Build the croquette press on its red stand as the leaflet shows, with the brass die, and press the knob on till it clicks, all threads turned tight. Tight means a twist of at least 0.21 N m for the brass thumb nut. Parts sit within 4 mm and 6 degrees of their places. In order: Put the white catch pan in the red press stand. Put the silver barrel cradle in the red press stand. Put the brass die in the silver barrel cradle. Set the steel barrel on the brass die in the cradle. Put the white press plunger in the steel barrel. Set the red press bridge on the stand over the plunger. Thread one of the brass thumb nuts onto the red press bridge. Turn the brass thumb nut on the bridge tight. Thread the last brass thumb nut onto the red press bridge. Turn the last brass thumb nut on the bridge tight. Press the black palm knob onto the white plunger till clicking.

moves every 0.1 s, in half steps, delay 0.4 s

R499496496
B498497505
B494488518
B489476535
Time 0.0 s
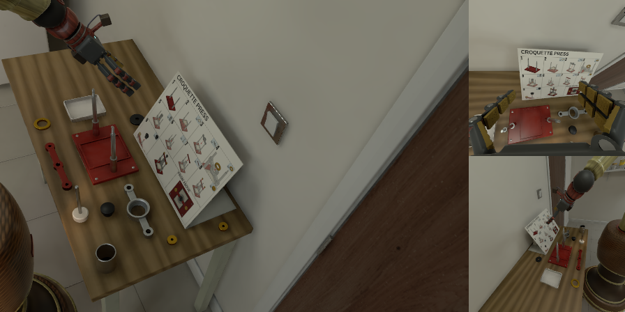C550 R463704477567573512541476412132e383591391

B484465550
B480457561
B479453567
B480454567
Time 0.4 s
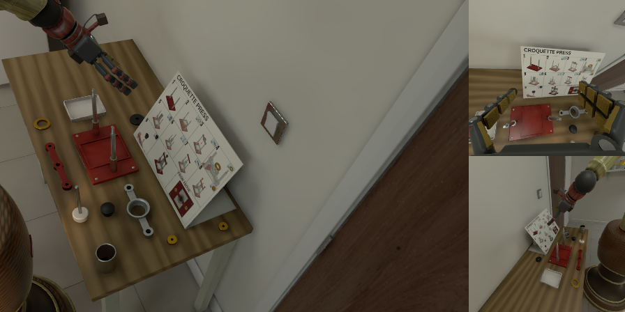C550 R459705478567573513544476414132e382591389

R502502506 B481458562
B484465551
B488475536
B494487518
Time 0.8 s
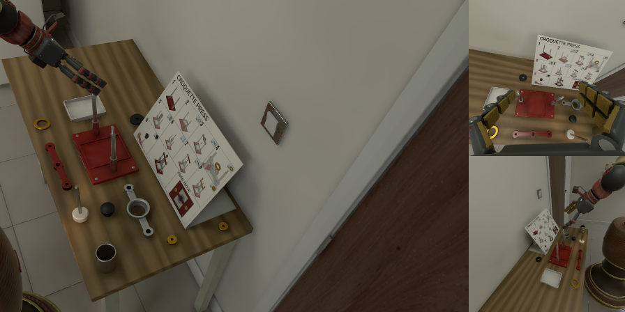C550 R436704470563573526559476423132e377591372

hold
hold
hold
hold
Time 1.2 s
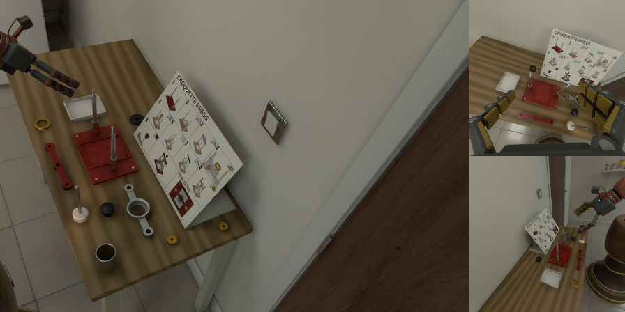C550 R420704465559573534569476431132e374592359

hold
hold
hold
hold
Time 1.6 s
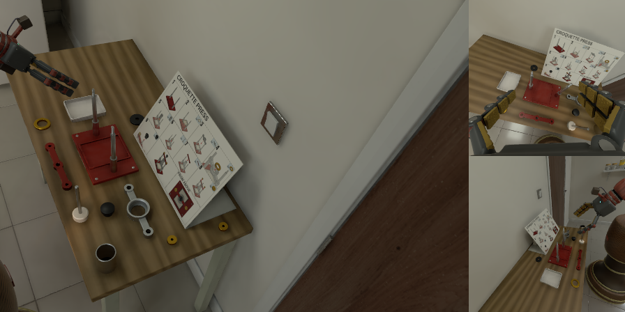C550 R420705466559573534569476432132e375592358

R498502507500500500488
R496508518501500502500
R490518541501502508500
R489530561501506515500
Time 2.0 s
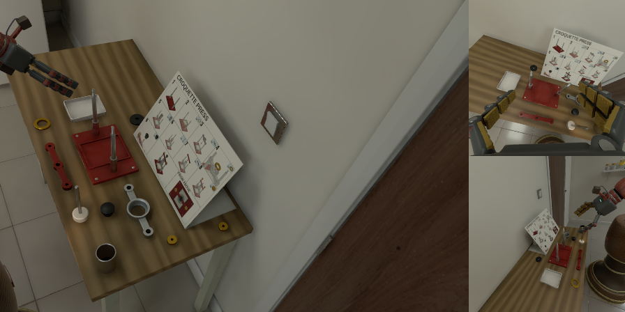C550 R420704465559573534569476431132e375591357

R485540577502510520500
R482544586502514525500
R481542589501516527500
R481542589501518527500
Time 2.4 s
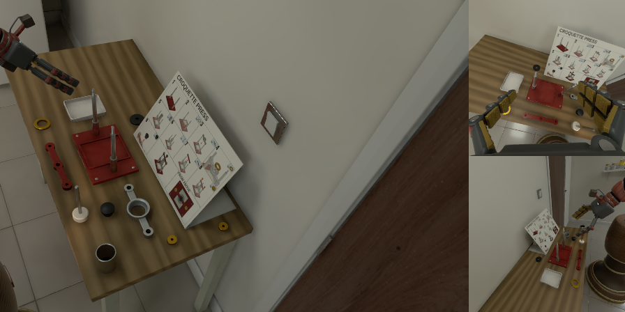C550 R419708472557576533569479430127e375593363

R484542585500520525500
R485540581497518524500
R484534573499516522500
R486528559499514517500
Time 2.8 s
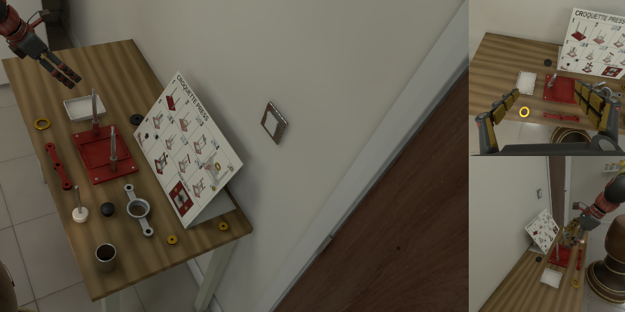C550 R415718491546585527563491423120e377599382

R490522546499508511500
R492516534500504506500
R495508523
R496502514
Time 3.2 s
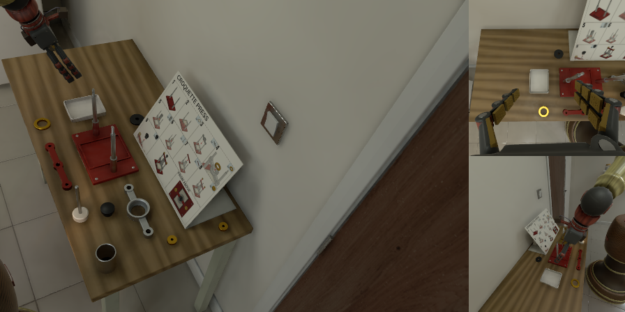C550 R412727508534592519552498415120e379609401

hold
hold
hold
hold
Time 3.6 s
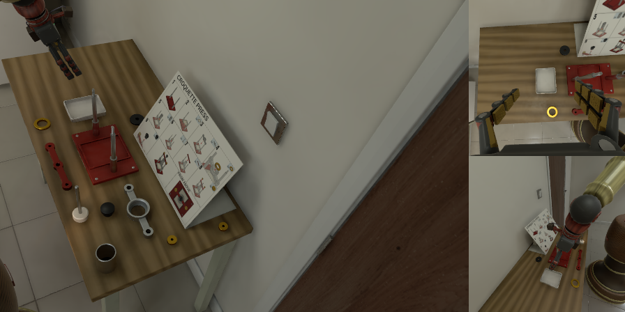C550 R411731515531593517550500413120e380616410

hold
R501494496
R500494494
hold
hold
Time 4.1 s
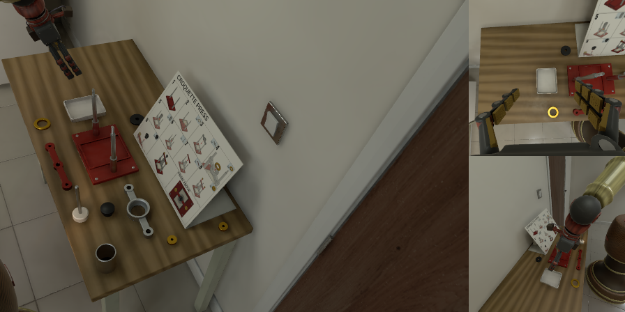C550 R410731516531593518550500413120e380617410

hold
hold
R499504496e501520510
R499516496e501532510
R501530496e501544510
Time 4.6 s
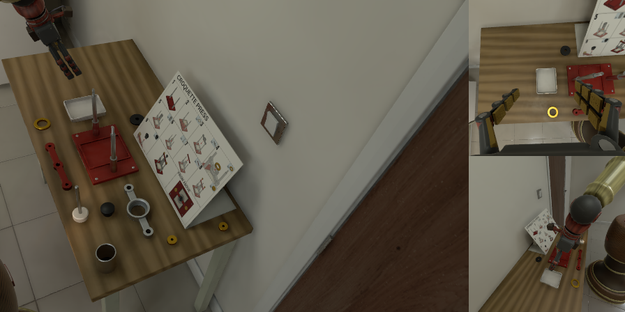C550 R410731516531593518550500413120e380616410

R501538497e501552510
R499550498e502558512
R499552496e500558513
R499542498e501554510
R499536498e501552508
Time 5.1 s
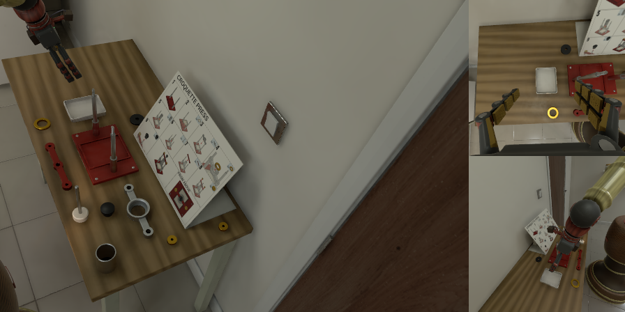C550 R410735516531593518550500413120e380621410

R499536496e501552508
R501542496e501554510
R501538497e501552510
R499536498e501550510
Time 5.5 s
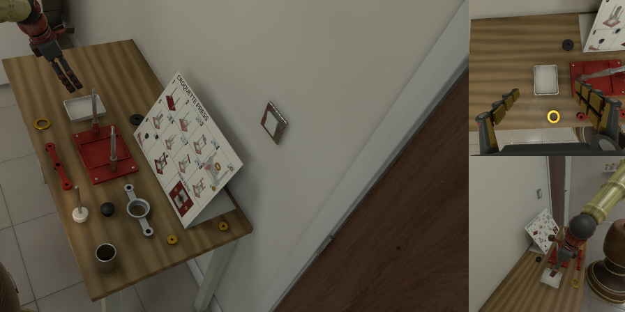C550 R410746516531593518550500413120e380631411

R499534498e501548508
R499536496e501550510
R501536497e501550510
R499534498e501550508
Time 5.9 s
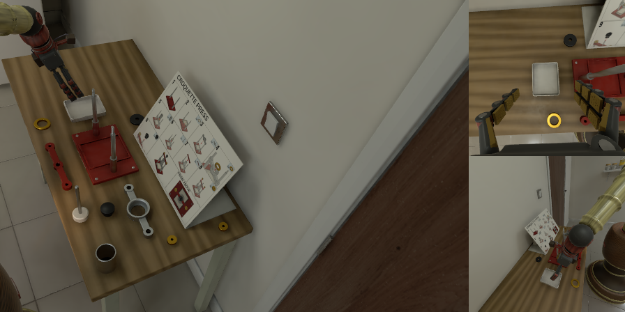C550 R410755516531593518550500413120e380640411

R499534498e501550508
R499530496e500548506
R499520496e500540506
Re500526506
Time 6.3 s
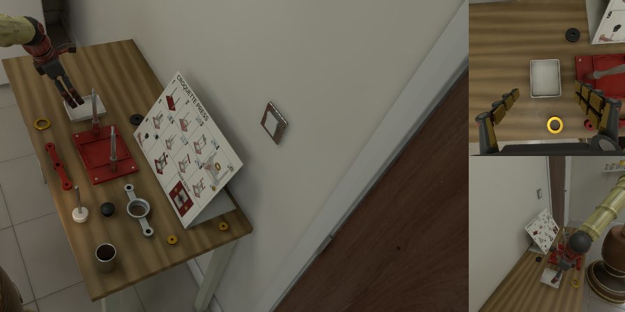C550 R410764516531593518550500413120e380649411

R501498497
R501496497
hold
hold
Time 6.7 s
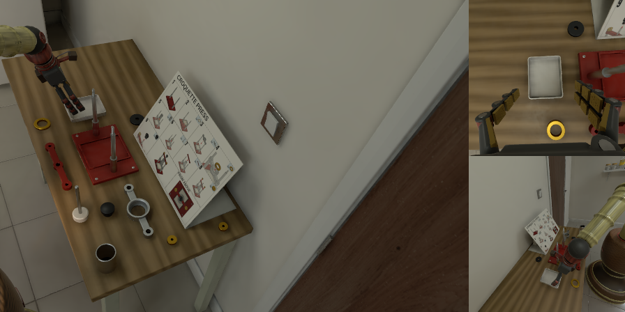C550 R410771516531593518550500413120e380657410

R498508501
R499518503
R501534504500498500500
R504542505
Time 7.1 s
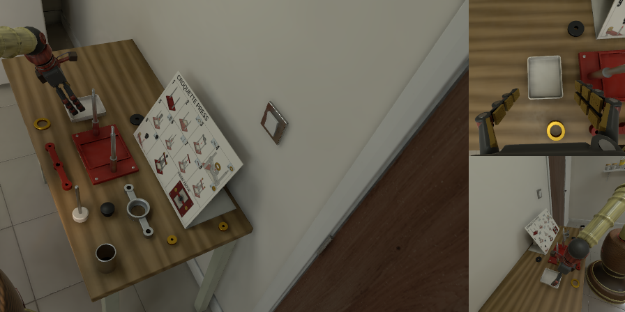C550 R410771516531593518550500413120e380657410

R505542503
R504532501500500500477
R504520499
R502512499
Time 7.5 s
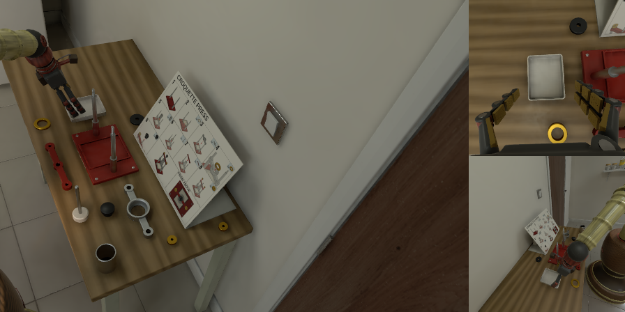C550 R410775517531593518550500414120e380660412

hold
R501500496
hold
hold
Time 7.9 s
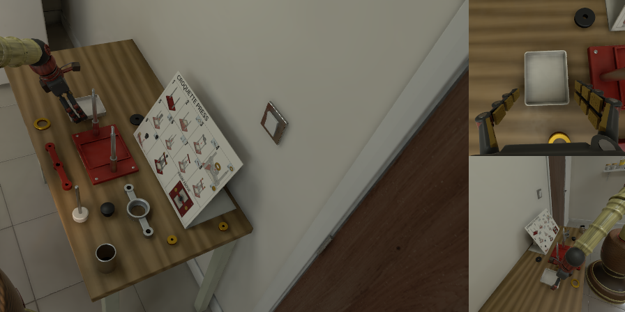C550 R411783518531594517551499414119e381664415

R499496498502500499495
hold
hold
hold
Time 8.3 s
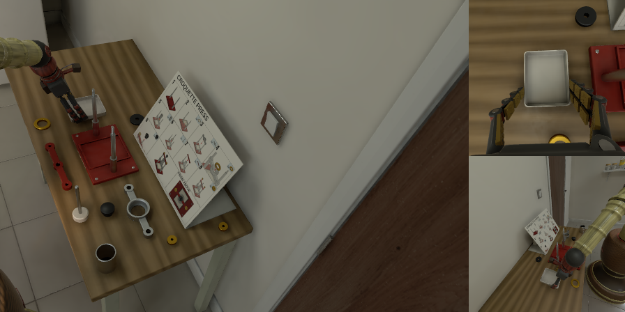C550 R412784518531593518551500414099e381664416

hold
hold
hold
R501486497
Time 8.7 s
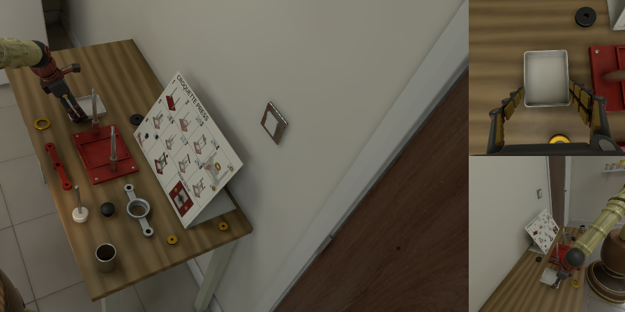C550 R412784518531593518551500414099e381664415

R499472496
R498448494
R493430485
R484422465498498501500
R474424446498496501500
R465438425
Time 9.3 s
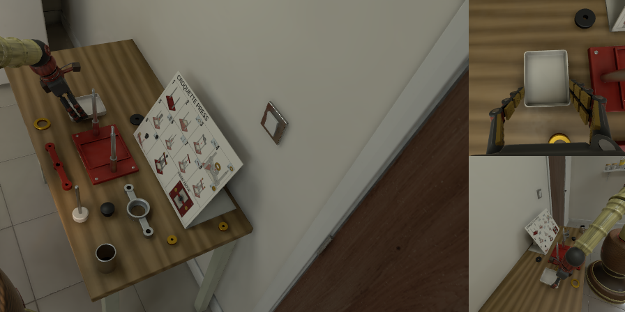C550 R412782518531593518551500414099e381663415

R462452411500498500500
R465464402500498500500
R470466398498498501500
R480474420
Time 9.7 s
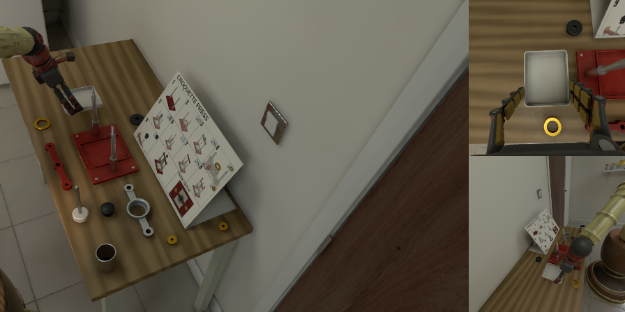C550 R408768512531593519552500414099e379653405

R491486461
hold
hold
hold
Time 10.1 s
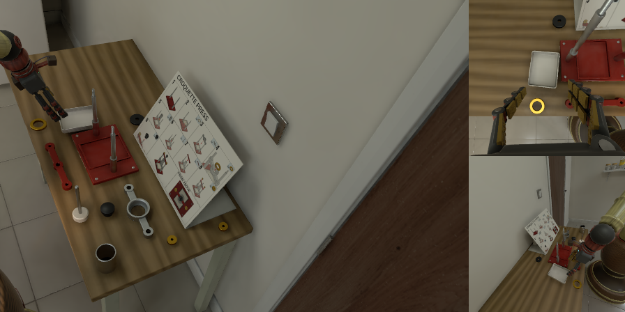C550 R401759492530593520553501415095e376641388

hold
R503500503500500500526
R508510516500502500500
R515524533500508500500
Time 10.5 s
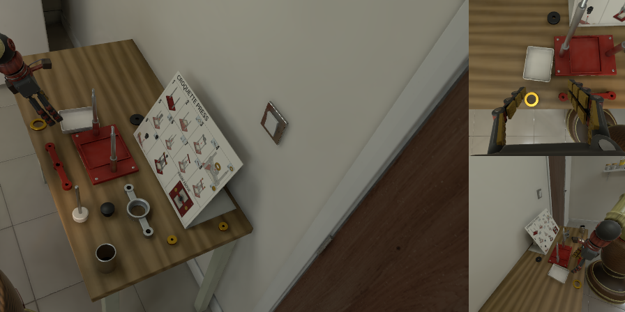C550 R400758488530593519553500415095e375639384

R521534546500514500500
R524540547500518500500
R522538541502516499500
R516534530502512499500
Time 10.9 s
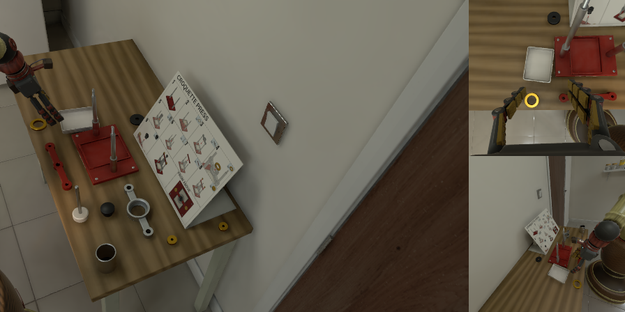C550 R401759489530593519553500415095e376640386

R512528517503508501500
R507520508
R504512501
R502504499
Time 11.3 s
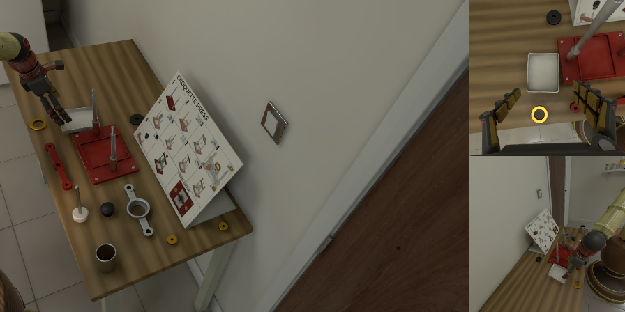C550 R406768499532594514543499410119e378648399

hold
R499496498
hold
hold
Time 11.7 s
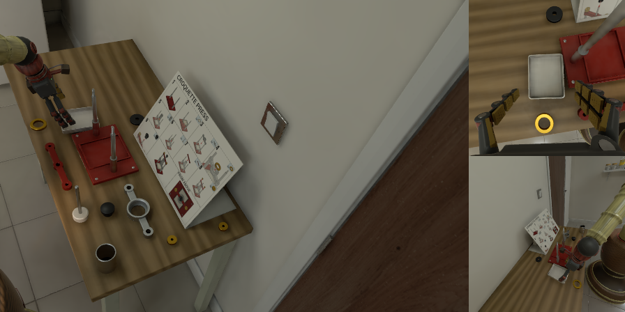C550 R407773502532594514539500408121e379652403

R496504499
R494512500
R496524501
R499530503
R501530502
R502524499501502497476
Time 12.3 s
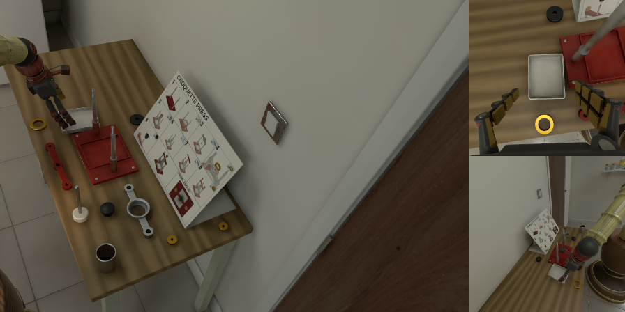C550 R407774502532594514540500408121e378652404

R503516497
R501510497500500500500
hold
R501498497
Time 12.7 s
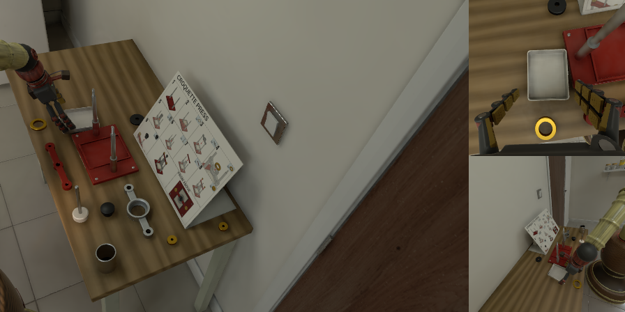C550 R407780503532594514540500408121e378656407

hold
hold
R499496498500500500495
hold
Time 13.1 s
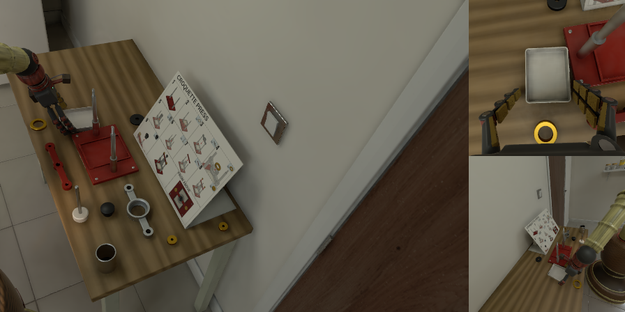C550 R407784503533594514539500408111e379657408

R499494498
R499484496
R499470496
R492450488502498499500
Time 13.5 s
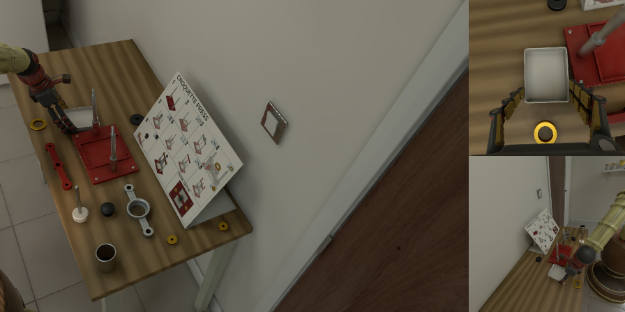C550 R407784503533594514539500408099e379657408

R482434478500496500500
R469424458500492500500
R463424439500486500500
R467432420500484500500
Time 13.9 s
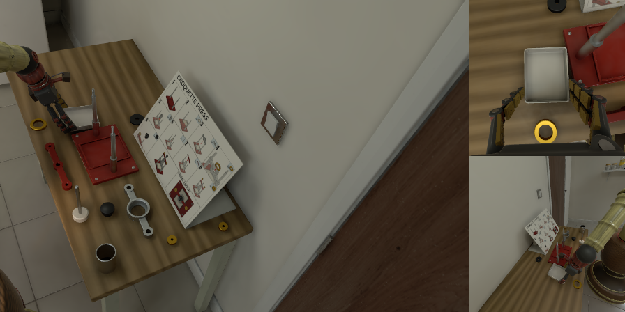C550 R407782503533594514539500408099e378656407

R478442408498484501500
R498456399498488501500
R519468399498492501500
R546482405
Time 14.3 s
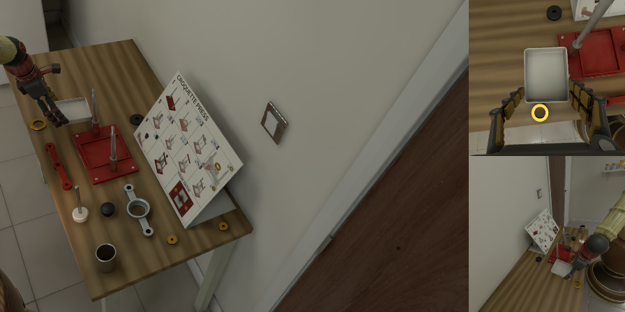C550 R402767496532593517545501411099e376646395

R567494417
R587508438497506499500
R597518462497508499500
R599528488
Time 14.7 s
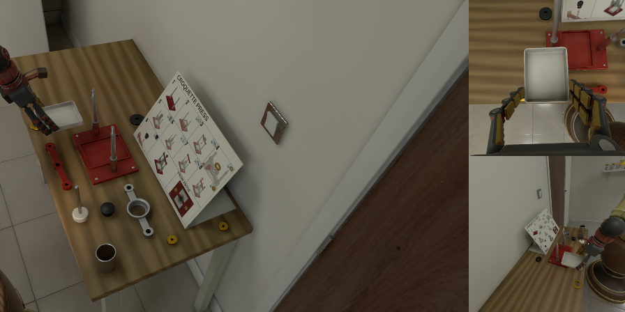C550 R400758476530593520553501415099e375635374

R594532509
R577536523501502497500
R558536527
R538536525501500497500
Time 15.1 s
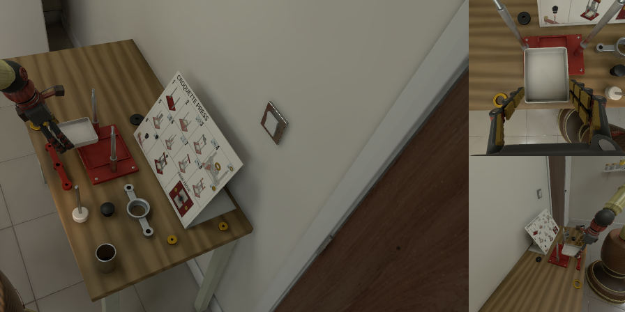C550 R417759462530594518551500414099e380632367

R521534518501498497500
R509526510
R503514503
R499504498
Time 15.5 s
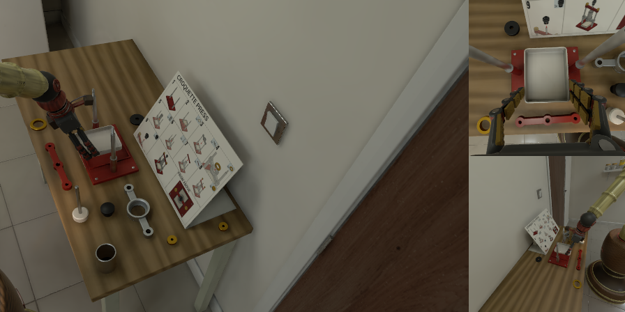C550 R434768466530594517550500414099e387637376

hold
hold
hold
hold
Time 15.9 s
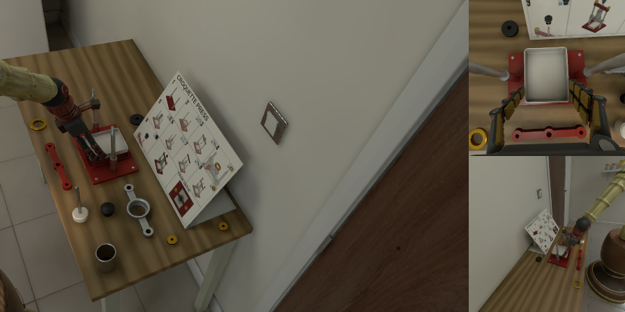C550 R437774469531594518551500414099e390640381

R499506498
R499514496
R499520496
R499518496502498499500
R499516496
R499510496
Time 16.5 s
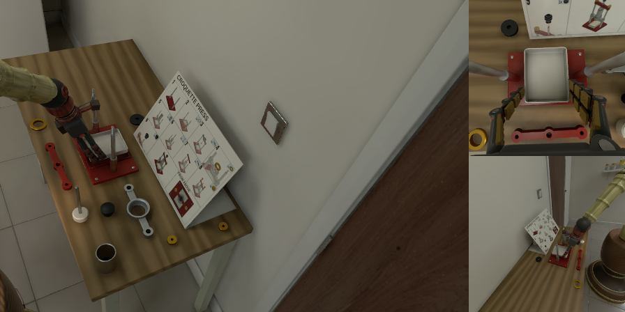C550 R437775469530594518551500414099e390641382

R499504498
hold
hold
R501500497503500501511
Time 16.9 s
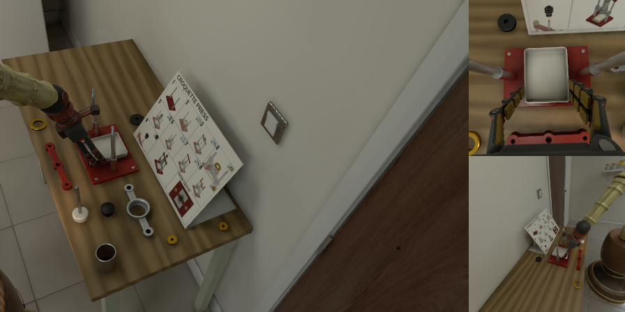C550 R437780469530593519552500414099e391642384

hold
hold
R499500498500500500500
hold
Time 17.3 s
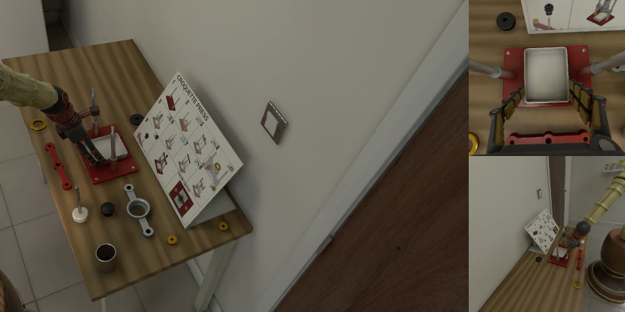C550 R437780469531593518552500414099e391643384

R499494496
R499488496
R498480494
R495464491
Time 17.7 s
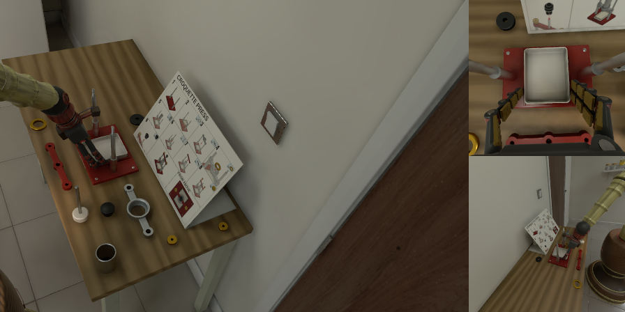C550 R437781469530594518551500414110e391643384

R493444485
R499428471502504499500
R506422448500506500500
R514428428500508500480
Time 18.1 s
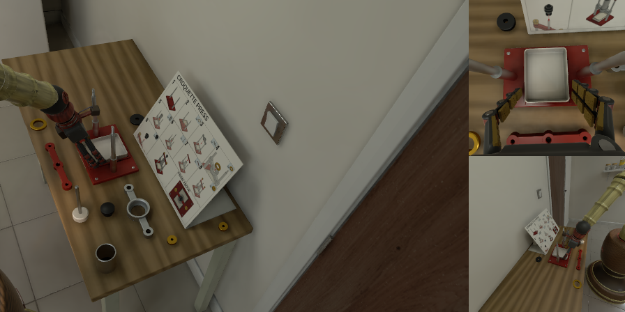C550 R436779469530593518552500414110e391642383

R521434417500512500500
R528442413499518503500
R534450413499528509500
R548458415499538515500
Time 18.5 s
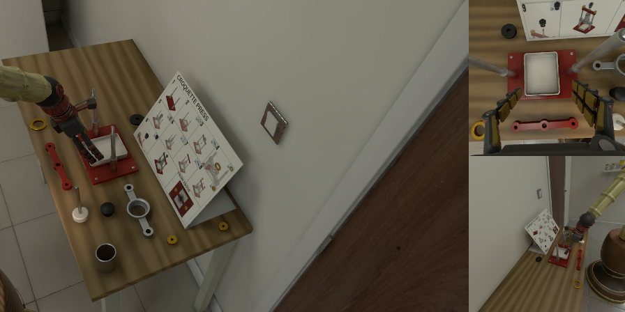C550 R436766462531593518550501413110e387635372

R560468419500546519500
R570480426500550519500
R579494434500552519500
R586512442501554521500
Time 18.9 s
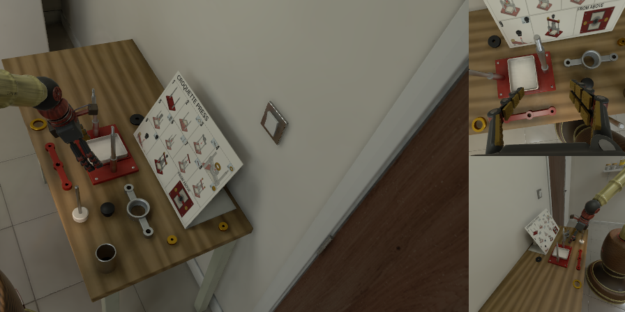C550 R441754445531594515538502407098e384629356

R590526453500554519500
R585540465497552518500
R575552473497548518500
R561558480499544515500
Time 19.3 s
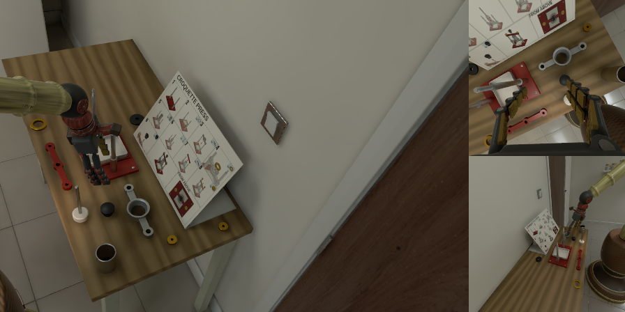C550 R455750429521598507503507400090e388627353

R546556487499538511500
R529550492500528506500
R515544495501516504500
R507532496501508502500
